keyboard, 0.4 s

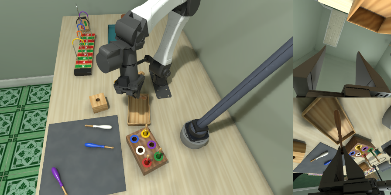R -5 526 407, 10 92 -37, 92 -23 -31, 7. L -71 509 -64, -97 24 -8, 12 14 -98, 75. Camera 634, 5 80 60, 100 -6 0

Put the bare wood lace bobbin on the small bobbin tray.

R> f10 w1 i1 l1 x7
